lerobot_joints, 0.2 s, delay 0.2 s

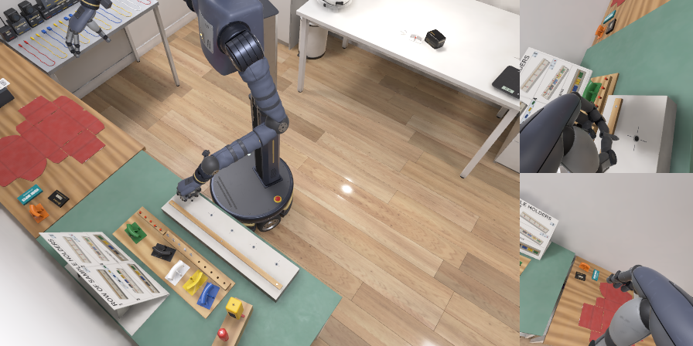R joints 100 35 -69 110 -106 96 -119, 511 -91 623, 0 0 -100, 98 17 0, 96, tips 15 -12 123, 21 106 124, 4 106 125, -13 107 122, -28 104 102. L joints -17 15 8 101 29 -44 -35, 418 319 101, 13 15 -98, -93 36 -7, 0, tips 17 -36 106, 19 -54 108, 7 -44 66, -10 -42 58, -22 -41 53. Torso joints 941. Base. Camera 471 1151 1444, -23 -50 -84, -88 47 -3
{"right_j1.pos": 100.3, "right_j2.pos": 35.4, "right_j3.pos": -69.0, "right_j4.pos": 110.4, "right_j5.pos": -106.1, "right_j6.pos": 96.1, "right_j7.pos": -118.6, "right_grip.pos": 100, "right_thumb_x.pos": 15.0, "right_thumb_y.pos": -12.1, "right_thumb_z.pos": 123.1, "right_index_x.pos": 21.1, "right_index_y.pos": 105.7, "right_index_z.pos": 124.2, "right_middle_x.pos": 4.0, "right_middle_y.pos": 106.3, "right_middle_z.pos": 125.3, "right_ring_x.pos": -12.5, "right_ring_y.pos": 106.7, "right_ring_z.pos": 121.6, "right_little_x.pos": -28.1, "right_little_y.pos": 104.4, "right_little_z.pos": 102.2, "left_j1.pos": -17.4, "left_j2.pos": 14.8, "left_j3.pos": 7.7, "left_j4.pos": 101.0, "left_j5.pos": 29.1, "left_j6.pos": -44.3, "left_j7.pos": -34.9, "left_grip.pos": 0, "left_thumb_x.pos": 17.1, "left_thumb_y.pos": -35.9, "left_thumb_z.pos": 105.6, "left_index_x.pos": 18.8, "left_index_y.pos": -54.3, "left_index_z.pos": 107.6, "left_middle_x.pos": 6.8, "left_middle_y.pos": -43.8, "left_middle_z.pos": 65.9, "left_ring_x.pos": -10.3, "left_ring_y.pos": -41.5, "left_ring_z.pos": 58.4, "left_little_x.pos": -21.6, "left_little_y.pos": -40.8, "left_little_z.pos": 52.6, "t1.pos": 940.7, "forward.pos": 0.0, "left.pos": 0.0, "turn_left.pos": 0.0}

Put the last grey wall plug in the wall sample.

{"right_j1.pos": 100.2, "right_j2.pos": 35.6, "right_j3.pos": -69.0, "right_j4.pos": 110.5, "right_j5.pos": -106.1, "right_j6.pos": 96.1, "right_j7.pos": -118.5, "right_grip.pos": 100, "right_thumb_x.pos": 14.9, "right_thumb_y.pos": -12.0, "right_thumb_z.pos": 123.1, "right_index_x.pos": 21.1, "right_index_y.pos": 105.6, "right_index_z.pos": 124.3, "right_middle_x.pos": 3.9, "right_middle_y.pos": 106.3, "right_middle_z.pos": 125.3, "right_ring_x.pos": -12.6, "right_ring_y.pos": 106.7, "right_ring_z.pos": 121.6, "right_little_x.pos": -28.2, "right_little_y.pos": 104.3, "right_little_z.pos": 102.2, "left_j1.pos": -17.3, "left_j2.pos": 14.1, "left_j3.pos": 5.9, "left_j4.pos": 97.4, "left_j5.pos": 29.5, "left_j6.pos": -40.7, "left_j7.pos": -36.4, "left_grip.pos": 0, "left_thumb_x.pos": 17.4, "left_thumb_y.pos": -38.8, "left_thumb_z.pos": 104.5, "left_index_x.pos": 18.7, "left_index_y.pos": -52.0, "left_index_z.pos": 105.9, "left_middle_x.pos": 6.7, "left_middle_y.pos": -43.8, "left_middle_z.pos": 66.3, "left_ring_x.pos": -10.5, "left_ring_y.pos": -41.7, "left_ring_z.pos": 58.3, "left_little_x.pos": -21.0, "left_little_y.pos": -40.0, "left_little_z.pos": 53.1, "t1.pos": 940.7, "forward.pos": 0.0, "left.pos": 0.0, "turn_left.pos": 0.0}
